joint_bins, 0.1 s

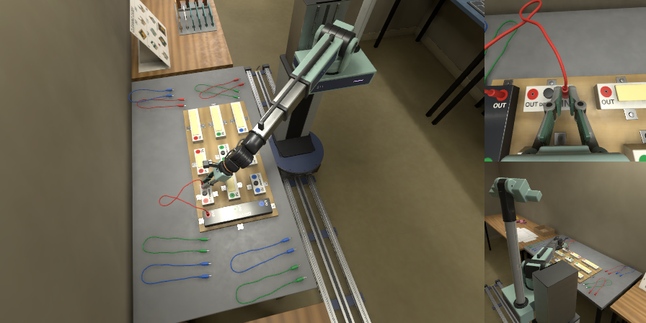R joints 50 81 131 125 -37 -49 56, 499 -703 67, 0 -71 -71, -100 1 0, 12. Torso joints 705. Base. Camera 1033 -663 1096, -50 12 -86, 22 98 0

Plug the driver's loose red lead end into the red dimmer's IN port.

128 128 128 128 128 128 129 17 128 128 128 128
